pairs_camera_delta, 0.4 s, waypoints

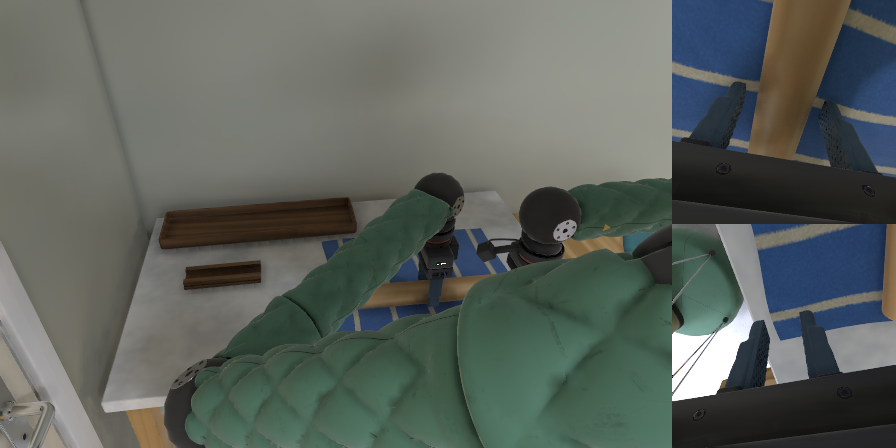R 331 157 897, 2 82 58, -11 -57 81, 28. L 182 125 1001, 2 82 58, -11 -57 81, 64. Base. Camera 714, -2 -82 -57

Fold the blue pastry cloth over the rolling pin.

R: position x=+0 y=+0 z=+0 | L: position x=-45 y=-13 z=-58 rotation rx=-0.3 ry=-0.6 rz=-0.5 grip=-36 | base forward=+0 left=+0 turn_left=+0.0
